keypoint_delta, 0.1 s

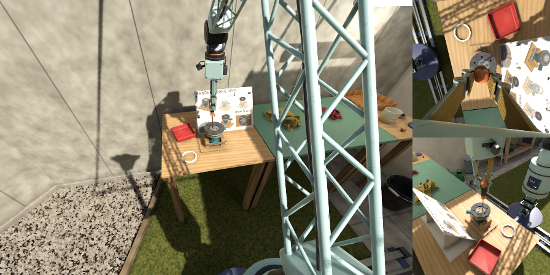R 39 465 786, 0 100 0, 9 0 100, 31. Base. Camera 778, 0 67 74, 100 0 0

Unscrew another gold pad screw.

R501493500495500510505500490 B500500500
